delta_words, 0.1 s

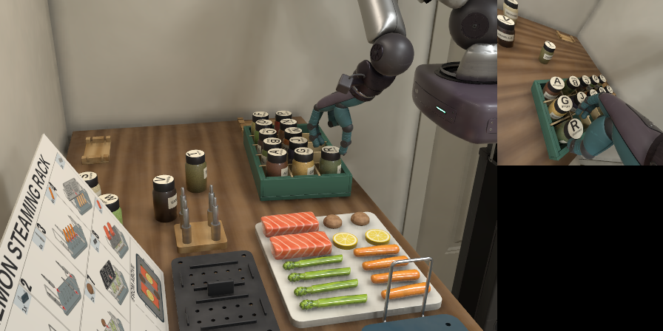R 173 438 1038, 1 100 2, -70 0 71, 47, tips 15 14 125, 24 76 125, 6 77 126, -10 42 56, -22 41 52. Base. Camera 1408, 0 43 90, 100 -1 0

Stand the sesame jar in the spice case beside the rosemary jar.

R left 38 up 29 near 9 ccw 2 open 10t500497500i500507500m500506500r500498507l501498506
